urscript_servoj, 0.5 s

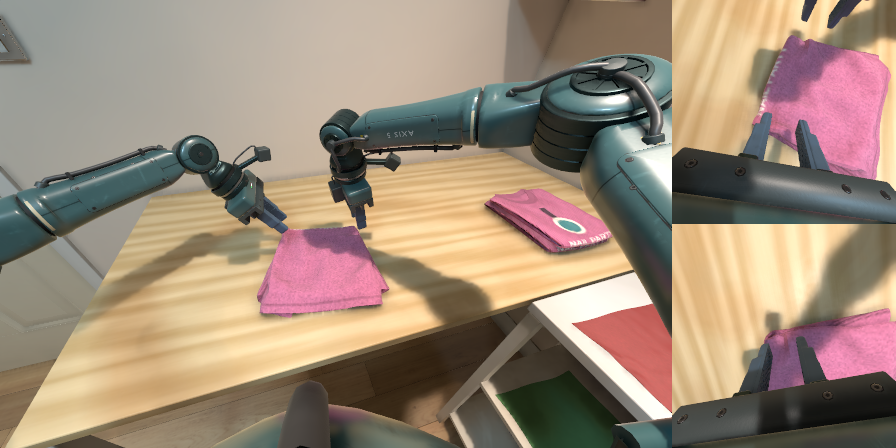R joints 110 13 -118 74 -77 81 -44, 554 -100 864, 12 -21 -97, -98 -18 -8, 32. L joints 84 36 -82 83 106 -65 -41, 554 77 865, 10 -57 -81, -99 -13 -3, 32. Torso joints 264. Base. Camera 115 -8 1203, 78 -7 -63, -9 -100 0
servoj([1.9244, 0.2215, -2.0524, 1.2985, -1.3418, 1.4094, -0.7692]) # right
rq_move(181) # right
servoj([1.4699, 0.6361, -1.4311, 1.4455, 1.8493, -1.1291, -0.7236]) # left
rq_move(182) # left
set_torso([0.264])
set_base([0.000, 0.000, 0.0000])

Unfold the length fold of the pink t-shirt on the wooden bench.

servoj([2.0147, 0.2877, -2.0699, 1.5292, -1.4048, 1.3862, -0.9319]) # right
servoj([1.5407, 0.7771, -1.5002, 1.7053, 1.7384, -1.0314, -0.3423]) # left
set_torso([0.261])
